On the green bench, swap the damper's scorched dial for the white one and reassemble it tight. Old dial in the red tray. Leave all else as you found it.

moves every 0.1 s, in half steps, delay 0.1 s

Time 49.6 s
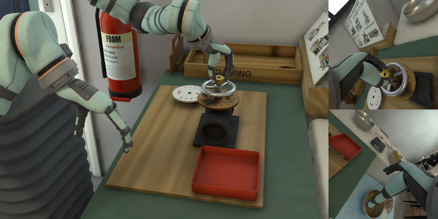C531 R469591382500600500593500463081t513490603i518589604m503590605e397591358 L530605465501600499417500444021t514478604i518445605m503445606e480579519

hold
L496496502500500500500
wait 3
Lt497492498i500506498
L494496502502504502500t499496499i500503499m500503499
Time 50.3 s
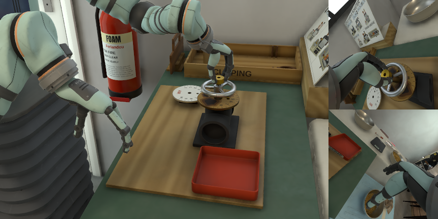C531 R469591382500600500593500463081t513490603i518589604m503590605e397591358 L530605465501600499417500444021t513478604i518446605m503445606e480579519

L492498503502512502500t501500500i500499500m500499500
L494498502502528502500t500501500
L494496502502546502500t499502500i500499500m500499500
L494496502500570500500t499503500i500499500m500498500
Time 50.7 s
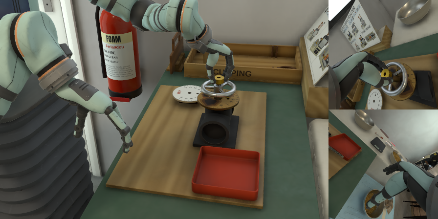C531 R469590382500600500593500463081t513490603i518589604m503590605e397591358 L530605465500600500408500462024t514480604i518443605m503443606e481577525

L496498502500590500500t499504500i500498500m500497500
L498498500500598502500t500503500i499497500m500496500
L498496500500600502500
L496496500498600500500
